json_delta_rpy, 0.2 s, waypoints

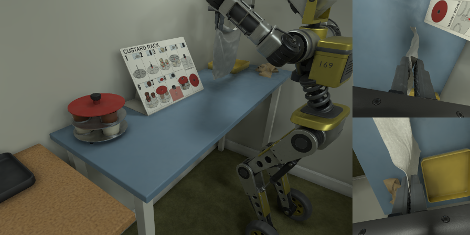R 479 -144 322, 0 0 -100, 98 18 0, 2. L 433 109 322, -1 0 -100, 98 18 -1, 10. Base. Camera -344 1077 463, 66 -59 -46, -66 -75 0

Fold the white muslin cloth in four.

{"right": {"rotation": {"roll": 0.0, "pitch": 0.0, "yaw": 0.1}, "grip": 0.00}, "left": {"position": {"x": -0.2, "y": 0.1, "z": -0.2}, "grip": 0.05}, "base": {"forward": -0.2, "left": 0.0, "turn_left": 0.0}}
